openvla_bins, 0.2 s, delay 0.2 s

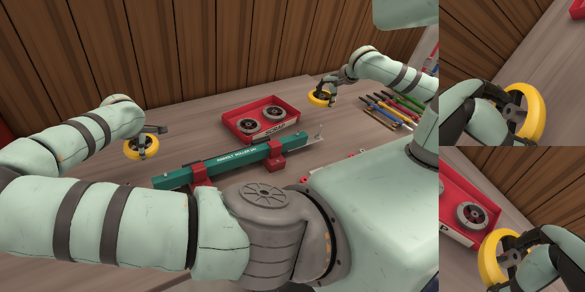R 374 -168 913, -1 74 68, -32 -64 70, 55, tips 13 6 105, 17 73 106, 4 74 105. L -216 5 716, -1 74 67, 28 64 -71, 55, tips 13 -5 105, 17 -72 105, 4 -73 105. Base. Camera 636, 1 -74 -67

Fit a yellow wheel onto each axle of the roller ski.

129 128 129 128 128 128 127 128 128 128 128 128 128 128 128 128 129 128 128 127 128 128 126 128 128 128 128 128 128 128 128 128 107 142 128
